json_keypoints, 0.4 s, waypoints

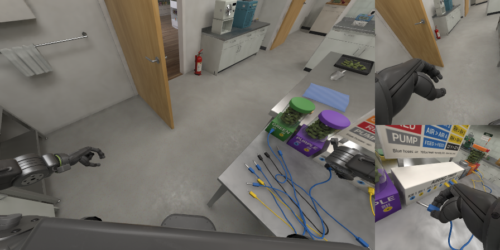R 384 -614 108, 36 -11 -93, -30 -95 0, 8, tips 12 29 104, 20 49 105, 7 51 105, -8 35 47, -18 35 42. L 331 401 140, 3 -37 -93, -100 -9 0, 21, tips 12 -22 104, 20 -56 105, 6 -56 105, -8 -34 55, -18 -33 50. Base. Head 4 50. Camera 128 5 654, 64 4 -77, 7 -100 0
{"right": {"points": [340.7, -600.1, 219.1, 388.4, -600.3, 108.1, 379.9, -627.2, 108.1], "thumb": [11.8, 29.2, 103.9], "index": [20.1, 49.5, 104.9], "middle": [6.8, 50.6, 104.8], "ring": [-8.2, 35.4, 47.2], "little": [-18.3, 35.1, 42.5]}, "left": {"points": [327.3, 445.7, 251.3, 310.9, 398.9, 140.0, 351.9, 402.5, 140.1], "thumb": [12.3, -22.3, 104.1], "index": [20.2, -55.9, 105.3], "middle": [5.6, -56.2, 105.4], "ring": [-8.4, -33.6, 55.3], "little": [-18.1, -32.9, 49.9]}, "base": [0.0, 0.0, 0.000], "head": [0.068, 0.873]}

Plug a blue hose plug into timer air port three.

{"right": {"points": [254.5, -673.1, 189.0, 294.2, -696.0, 77.6, 280.7, -710.7, 77.7], "thumb": [15.8, 55.1, 91.9], "index": [17.7, 35.9, 99.2], "middle": [4.8, 37.7, 98.7], "ring": [-9.1, 36.1, 46.5], "little": [-17.8, 34.4, 43.0]}, "left": {"points": [327.9, 446.3, 251.1, 311.1, 399.3, 140.1, 351.5, 402.9, 139.9], "thumb": [11.9, -22.7, 104.1], "index": [21.2, -54.4, 105.3], "ring": [-8.5, -34.4, 54.6], "little": [-18.1, -32.9, 49.4]}, "base": [0.1, 0.4, 0.000]}
